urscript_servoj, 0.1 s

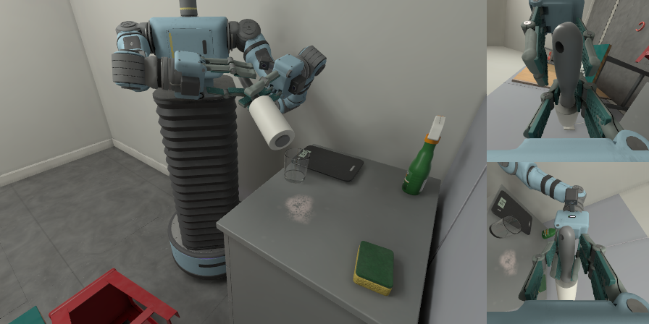R joints 72 -15 32 75 -88 36, 519 143 342, -14 98 -15, 34 19 92, 43. L joints 39 23 96 75 -70 76, 564 156 319, 62 -75 -20, -38 -7 -92, 23. Torso joints 340. Camera 1068 83 458, -86 9 -50, 11 99 -1
servoj([1.2510, -0.2557, 0.5644, 1.3165, -1.5279, 0.6307]) # right
rq_move(164) # right
servoj([0.6796, 0.4090, 1.6739, 1.3146, -1.2262, 1.3280]) # left
rq_move(207) # left
set_torso([0.340])

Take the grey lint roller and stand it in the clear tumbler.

servoj([1.2444, -0.2479, 0.5788, 1.3193, -1.5372, 0.6368]) # right
rq_move(132) # right
servoj([0.6787, 0.4121, 1.6765, 1.3173, -1.2242, 1.3275]) # left
rq_move(255) # left
